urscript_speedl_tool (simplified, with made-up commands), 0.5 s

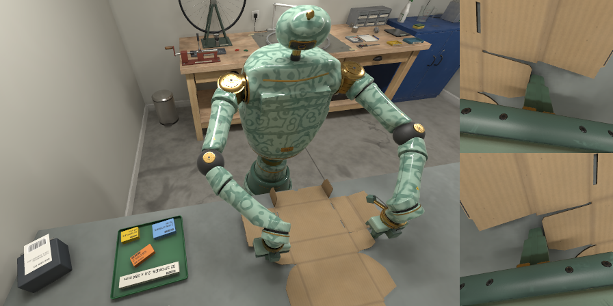R 115 812 274, -1 100 1, 99 1 15, 0. L 523 811 344, 1 100 0, 98 -1 18, 0. Base. Camera 824, -2 72 70, 100 3 0

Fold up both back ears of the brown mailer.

right: speedl(in_tool([0.000, 0.038, -0.063, 0.00, 0.00, 0.00]), a=5)
right: rq_move(255)
left: speedl(in_tool([-0.001, -0.038, -0.064, 0.00, 0.00, 0.00]), a=5)
left: rq_move(255)
set_base([0.000, 0.000, 0.000])
